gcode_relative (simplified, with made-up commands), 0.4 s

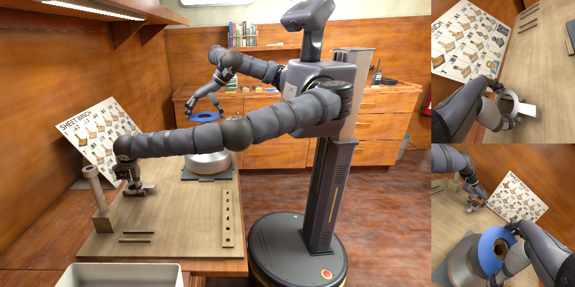R 460 54 241, 3 0 -100, 99 -10 3, 96, tips 15 -18 119, 21 110 122, 4 110 123, -12 106 122, -28 103 103. L 724 193 46, 0 0 -100, -52 86 0, 66, tips 15 -7 125, 24 -88 126, 6 -88 125, -10 -42 56, -22 -42 51. Base. Camera 454 867 510, -4 -90 -43, -100 6 -4

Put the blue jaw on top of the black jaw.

T1 G91 G1 X0.8 Y0.7 Z-6.4
T2 G91 G1 X0.0 Y0.0 Z0.0 A0.0 B0.0 C0.0 S51.5
